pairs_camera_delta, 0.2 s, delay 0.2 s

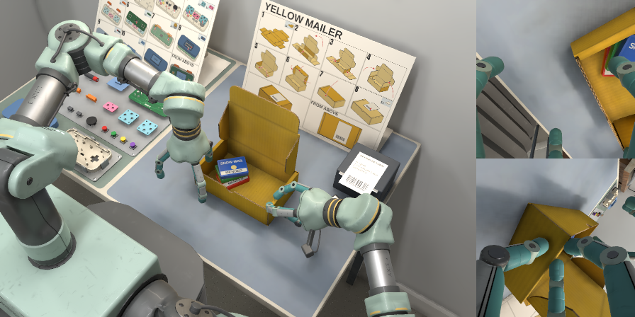R 90 106 1135, -69 -4 72, -45 -76 -47, 21, tips 0 -18 146, 15 10 146, -15 10 147. L -111 41 1153, -2 66 75, 57 -61 55, 123, tips 0 70 147, 60 -35 147, -60 -35 147. Base. Camera 1015, 0 -63 -78

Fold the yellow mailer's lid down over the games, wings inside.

R: position x=+0 y=+5 z=+6 rotation rx=-0.6 ry=+0.4 rz=-0.2 grip=-2 thumb thumb_x=+0 thumb_y=+0 thumb_z=+0 index index_x=+1 index_y=-12 index_z=-2 middle middle_x=-2 middle_y=-11 middle_z=-1 | L: position x=+1 y=+8 z=+10 grip=+1 thumb thumb_x=+0 thumb_y=+0 thumb_z=+1 index index_x=+0 index_y=+0 index_z=+0 middle middle_x=+0 middle_y=+0 middle_z=+0 | base forward=+0 left=+0 turn_left=+0.0
